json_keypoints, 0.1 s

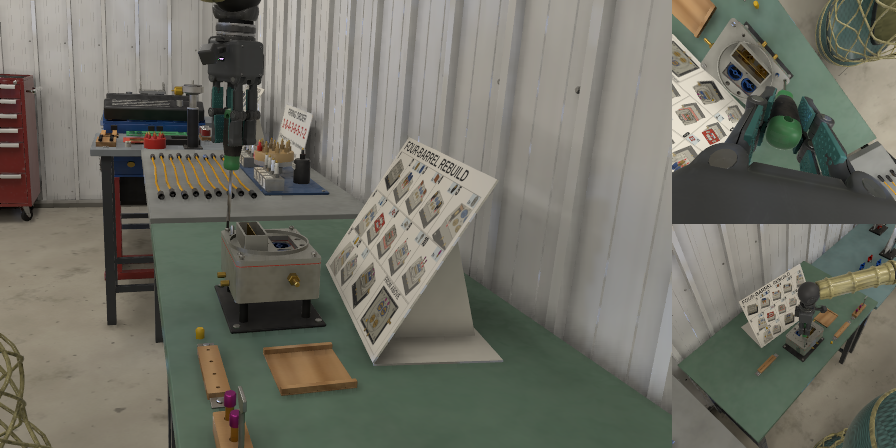R 601 142 278, 0 -1 -100, -88 48 0, 31. Base. Camera 1010 -857 413, -21 94 -26, 97 24 6
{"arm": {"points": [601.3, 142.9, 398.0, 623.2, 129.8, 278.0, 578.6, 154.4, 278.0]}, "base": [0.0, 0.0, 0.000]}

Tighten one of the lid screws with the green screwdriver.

{"arm": {"points": [603.1, 141.0, 394.9, 609.2, 132.0, 274.9, 597.4, 148.0, 274.8]}}
